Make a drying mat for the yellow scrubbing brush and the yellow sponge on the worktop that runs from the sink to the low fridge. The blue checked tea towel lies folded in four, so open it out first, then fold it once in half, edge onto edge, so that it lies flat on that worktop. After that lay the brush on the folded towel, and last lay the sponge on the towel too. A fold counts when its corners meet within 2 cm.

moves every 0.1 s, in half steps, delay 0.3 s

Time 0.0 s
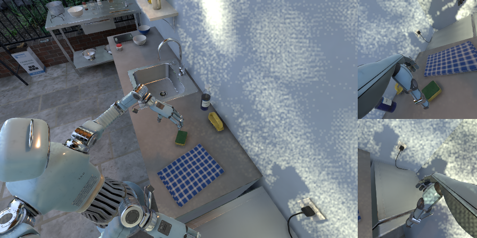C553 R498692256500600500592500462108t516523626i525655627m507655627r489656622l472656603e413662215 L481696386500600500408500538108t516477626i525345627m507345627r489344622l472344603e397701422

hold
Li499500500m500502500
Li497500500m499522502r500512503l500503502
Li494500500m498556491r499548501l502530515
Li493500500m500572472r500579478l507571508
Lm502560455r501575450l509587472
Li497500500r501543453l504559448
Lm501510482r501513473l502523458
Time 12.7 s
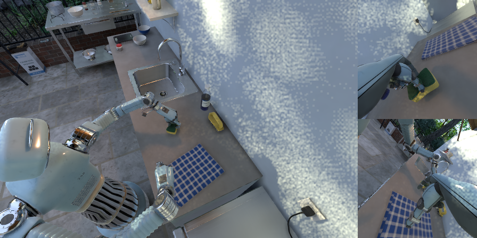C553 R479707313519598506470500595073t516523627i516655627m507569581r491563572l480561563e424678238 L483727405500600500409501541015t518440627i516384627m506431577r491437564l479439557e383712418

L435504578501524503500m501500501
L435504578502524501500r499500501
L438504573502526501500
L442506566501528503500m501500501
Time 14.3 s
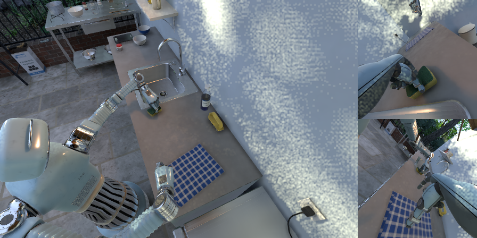C553 R479707313519598506470500595073t516523627i516655627m507569581r491563572l480561563e424678238 L446738450501600500435500576016t517440628i516382627m506432580r491437570l479439561e381699424

hold
hold
Rt500503500i500496500
Rt500508502i500488500 Lt498502500i500499501
Rt500510501i500488500 Lt498512500i500489501m501500501r500500501l501500501
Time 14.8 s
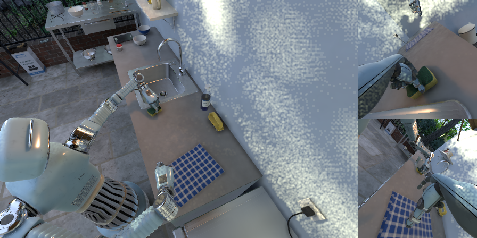C553 R478707313519598506470500595073t516523627i516655627m507569581r491563572l480561563e424678238 L446738450501600500435500576016t517440628i516382627m506432580r491437570l479439561e380699425

Rt500510500i500488500 Lt499519500i501481500m501499502r500500502
Rt500511499i500488500 Lt499519499i501482499
Rt500510500i500488500 L498502499t499515499i501487499
Ri500495500 Lt499506499i500496499
Ri500496500 Lt500501500
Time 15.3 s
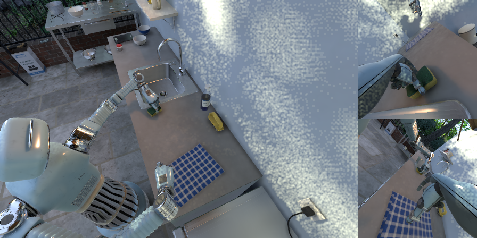C553 R478707313519598506470500595056t516533628i516642627m507569581r491563572l480561563e424678239 L446738450501600500435500576031t517450628i516371628m507432581r491437571l479439562e380699425

Rt500504498 L500498500
Rt500503500 Li500501500
Rt500504500i500499500
Rt500505500
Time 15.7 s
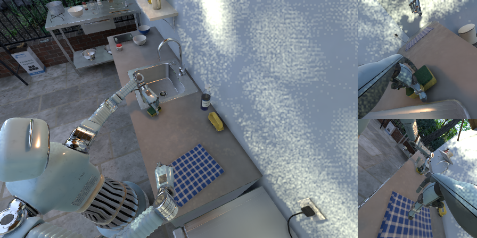C553 R478707313519598506470500595043t516542628i516632627m507569581r491563572l480561563e424678238 L445738450501600500435500576050t516462627i516360627m507431582r491437571l479439563e380699424

hold
Rt499501500i500498500
Rt499502500i500499500
hold
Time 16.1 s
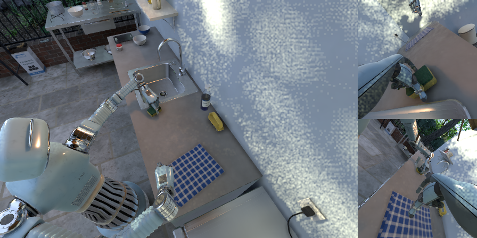C553 R479707313519598506470500595038t517545628i516630627m507570581r491563572l480561563e424678238 L446738450501600500435500576049t516462627i516361627m507431582r491437571l479439563e380699425

Ri500501500
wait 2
R494512510501494498500m500499500 L498490499
R490528524501488498500 L498476499502498501500
R486548538500482496500 L499456495
R482560550500478496500 L499438486502498501500e473474507
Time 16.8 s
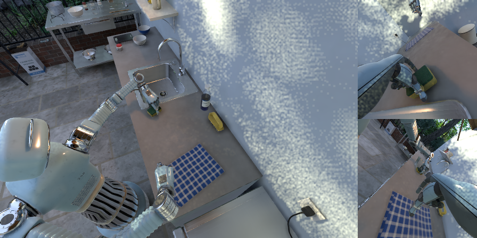C553 R478707313520598506470500595035t517548628i516629627m507570582r491563572l480561563e424679239 L446738450501600500435500576049t516462627i516361627m507431582r491437571l479439563e380699425

R480560546502478497500 L505442456500498500500e457482505
R484554535502482497500 L508460423
R491540523501488498500 L510478404497500501500
R495526513500492500500 L512488398
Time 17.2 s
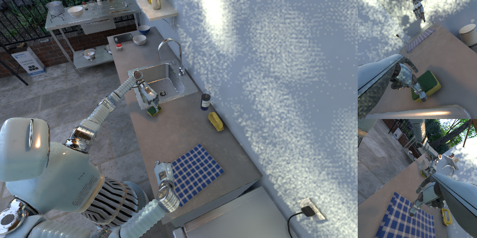C553 R475718323521597510456500590035t516548628i516629627m507570582r491563572l480561563e425684248 L446727448500600502434498575049t516462627i516361627m507431582r491437571l479439562e374695426

R497518505500494500500 L513496396496502500500
R498516503 L513498396495502501500
R498514503499498497500 L513498396495502501500
R498514503499496497500 L513498396496502500500
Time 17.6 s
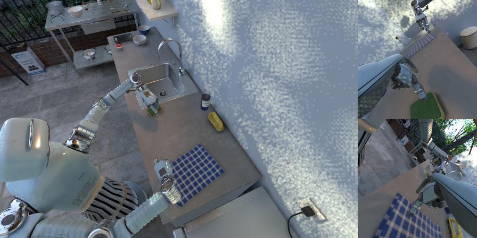C553 R473726327520597512448500586035t516548628i516629627m507570582r491563572l480561563e426687254 L448723427499600502434498575049t516462627i516361627m507431582r491437572l479439563e367701423

R498512503500496500500 L512496398496502500500
R499512502500496500500 L512498398495502501500
R499514502500496500500 L513498396
R499514502 L513496396496502500500
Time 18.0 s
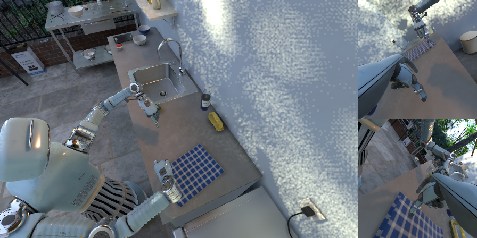C553 R473729328521597513446501584035t516548628i516629627m507570582r491563572l480561563e426688256 L451722405498600500435499576049t516462627i516361627m507431582r491437572l479439563e365706420

R499512502500498500500 L512496400496502500500
R499512502500496500500 L511498407496502500500
R499510502 L510498424e520500502
R499506502500498500500 L508498444
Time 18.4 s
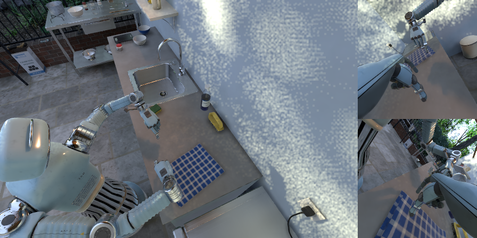C553 R473732329520597513444500583035t516548628i516629627m507570582r491563572l480561563e425688258 L454722383497600498436499577049t516462627i516361627m507431582r491437572l479439563e368708420

R497504501 L503498467498502499500
L503498488
hold
hold
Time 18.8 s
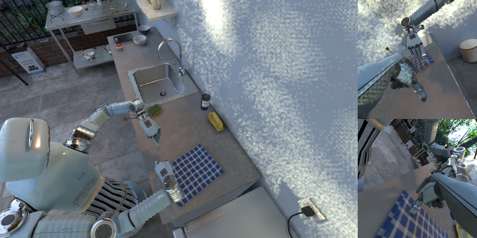C553 R473734329520597514442500581035t516548628i516629627m507570582r491563572l480561563e425688260 L455722368496600497437500577049t516462627i516361627m507431582r491437572l480439563e372708420

R491506495492500493500
R485514491486500489500
R486518492486500492500
R490520497493500496500
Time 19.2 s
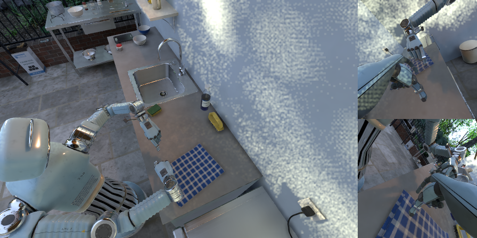C553 R473735329521597513442501582035t516548628i516629627m507570582r491563572l480561563e425689258 L456722368496600496437501578049t516462627i516361627m507431582r491437572l480439563e373708420

R496516500497500498500
R499508497
hold
R500502500
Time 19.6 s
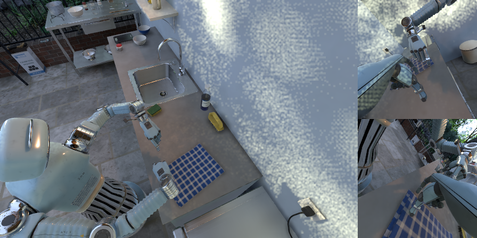C553 R470738328526596505442511581035t516548628i516629627m507570582r491563572l480561563e425691255 L456721368496600496437501578049t516462627i516361627m507431582r491437572l480439563e373708420

hold
hold
R498498499
hold
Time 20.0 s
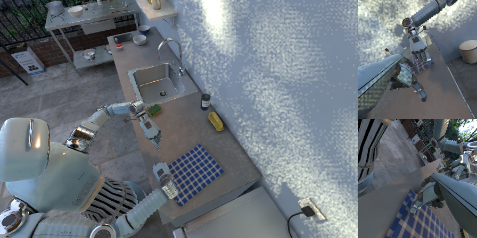C553 R471740328526596505442512581035t516548628i516629627m507570582r491563572l480561563e424691255 L456721367496600496437501578049t516462627i516361627m507431582r491437572l480439563e373708420

hold
R500502500
hold
hold
hold
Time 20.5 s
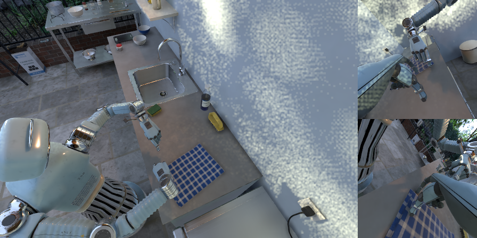C553 R471740328526596505442512581035t516548628i516629627m507570582r491563572l480561563e424691255 L456722367496600496437501578049t516462627i516361627m507431582r491437572l480439563e373708420

R500498496505500503500
R502496492510500506500
R504498493512500507500
R501500498508500507500
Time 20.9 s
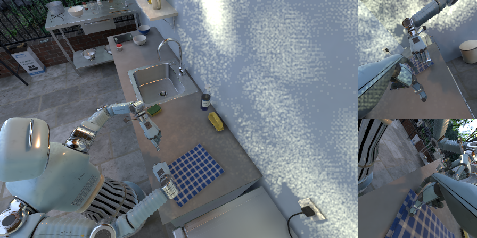C553 R470740328525597506442510581035t516548628i516629627m507570582r491563572l480561563e424692255 L456722368496600496437501578049t516462627i516361627m507431582r491437572l480439563e373708420

R500502500
hold
hold
hold
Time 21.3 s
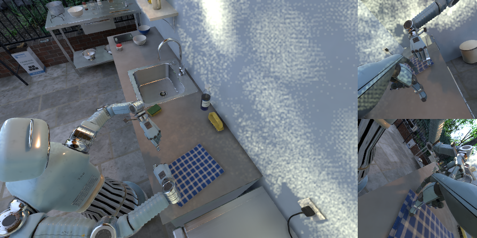C553 R471740327521597512442502582035t516548628i516629627m507570582r491563572l480561563e424692256 L456722368496600496437501578049t516462627i516361627m507431582r491437572l480439563e373708420

R503498495
R506498490
R508500486
R509500485
R510498483
R512498484
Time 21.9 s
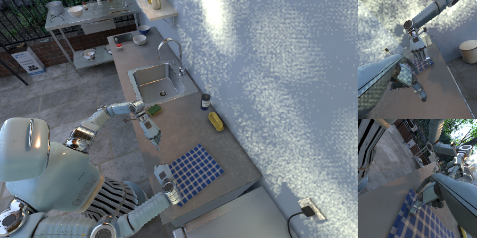C553 R472740326521597512442503582035t516548628i516629627m507570582r491563572l480561563e424692256 L456722368496600496437501578049t516462627i516361627m507431582r491437572l480439563e373708420

R506498490
hold
hold
hold
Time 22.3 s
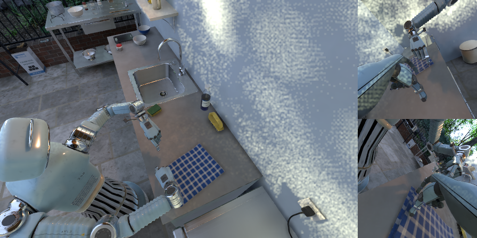C553 R474740323521597512442502582035t516548628i516629627m507570582r491563572l480561563e425691257 L456721367496600496437501578049t516462627i516361627m507431582r491437572l480439563e373708420

R501500498t500505500i500495500
R500500500
Rt500505500i500495500
Rt499505500i500495500
Rt499505500i500495500
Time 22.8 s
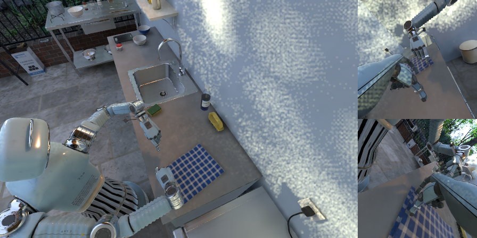C553 R474740322521597512442503582032t517550628i516627627m507570582r491563572l480561563e425691257 L456722368496600496437501578049t516462627i516361627m507431582r491437572l480439563e373708420

Ri500495500
Rt500504499i500495500
Ri500495500
Rt499504499i500495500
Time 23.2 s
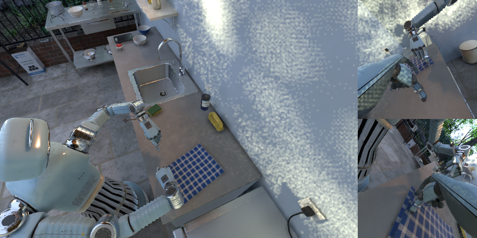C553 R474740322521597512442503582024t517555628i516620627m507570582r491563572l480561563e425691257 L456722368496600496437501578049t516462627i516361627m507431582r491437572l480439563e373708420

Rt499505499i500495500
Rt499505499i500495500
Rt499505499i500495500
Rt499505499i500495500
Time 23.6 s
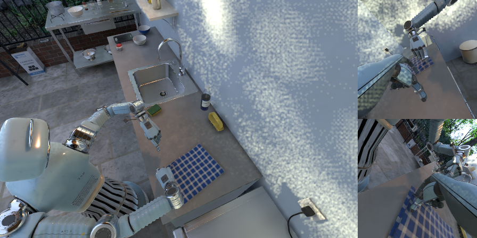C553 R474740322521597512442503582016t517560627i516614627m507570582r491563572l480561563e425691257 L456722367496600496437501578049t516462627i516361627m507431582r491437572l480439563e373708420

Rt499505499i500495500
Rt499505501i500495500
Rt499505500i500495500
Rt499506499i500495500
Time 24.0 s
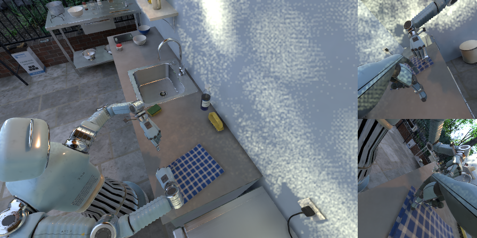C553 R474740322521597512442503582007t517566627i516608627m507570581r491563572l480561563e425691257 L456722368496600496437501578049t516462627i516361627m507431582r491437572l480439563e373708420

Rt499505499i501495500
Ri501495500
Ri501495500
Ri500495500
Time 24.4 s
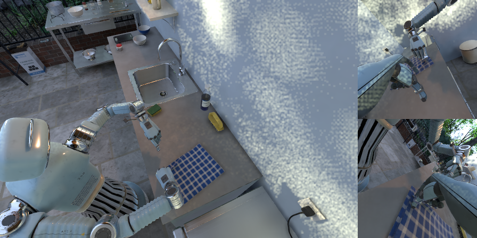C553 R474740322521597512442503582000t517571627i517604627m507569581r491563572l480561563e425691257 L456722368496600496437501578049t516462627i516361627m507431582r491437572l480439563e373708420

Ri500495500
Rt498499501i500495500
Rt498497502i500495500
Ri501495500
